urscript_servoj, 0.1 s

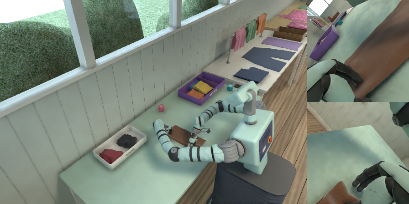R joints 77 25 -65 106 86 -69 21, 389 126 19, 0 5 -100, 1 100 5, 30, tips 13 16 104, 18 59 105, 3 59 105. L joints 75 46 -52 69 130 -83 -38, 603 125 18, 0 -5 -100, 0 100 -5, 31, tips 13 -19 105, 18 -63 105, 4 -63 105. Torso joints 158. Base. Camera -153 1128 1267, 53 -60 -59, -77 -64 -5
servoj([1.3519, 0.4336, -1.1372, 1.8502, 1.4975, -1.2072, 0.3745]) # right
rq_move(160) # right
set_thumb([0.013, 0.016, 0.104]) # right
set_index([0.018, 0.059, 0.105]) # right
set_middle([0.003, 0.059, 0.105]) # right
servoj([1.3088, 0.7949, -0.9148, 1.1977, 2.2711, -1.4414, -0.6630]) # left
rq_move(157) # left
set_thumb([0.013, -0.019, 0.105]) # left
set_index([0.018, -0.063, 0.105]) # left
set_middle([0.004, -0.063, 0.105]) # left
set_torso([0.158])
set_base([0.000, 0.000, 0.0000])

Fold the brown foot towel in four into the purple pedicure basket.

servoj([1.3567, 0.4256, -1.1376, 1.8452, 1.4957, -1.2075, 0.3790]) # right
rq_move(126) # right
set_thumb([0.013, 0.009, 0.104]) # right
set_index([0.018, 0.062, 0.105]) # right
set_middle([0.003, 0.062, 0.105]) # right
servoj([1.3087, 0.7998, -0.9133, 1.1985, 2.2752, -1.4462, -0.6626]) # left
rq_move(127) # left
set_thumb([0.013, -0.016, 0.105]) # left
set_index([0.018, -0.068, 0.105]) # left
set_middle([0.004, -0.068, 0.105]) # left
